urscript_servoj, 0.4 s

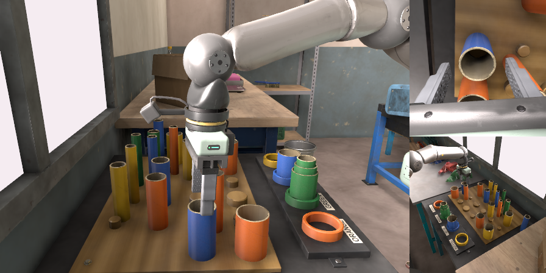R joints -18 58 4 48 -4 71 11, 708 235 114, 5 0 -100, 17 -99 0, 68. Torso joints 469. Base. Camera 723 696 363, -4 -95 -30, -100 4 0
servoj([-0.3175, 1.0082, 0.0626, 0.8443, -0.0692, 1.2438, 0.1973])
rq_move(98)
set_torso([0.469])
set_base([0.000, 0.000, 0.0000])

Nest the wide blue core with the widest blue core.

servoj([-0.3174, 1.0242, 0.0615, 0.8674, -0.0698, 1.2039, 0.1988])
